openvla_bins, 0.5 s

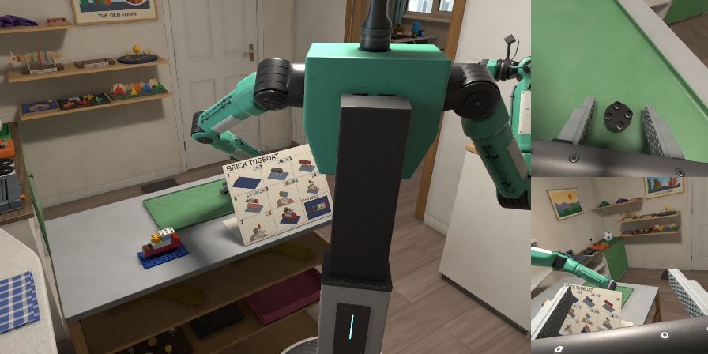R 620 -355 1336, -86 -16 48, 50 -38 77, 110. L -184 46 1807, -75 55 37, 10 -46 88, 56. Base. Camera 1700, -1 -89 -46

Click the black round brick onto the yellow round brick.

128 128 128 128 128 128 255 127 131 130 128 128 128 36 128 128 128
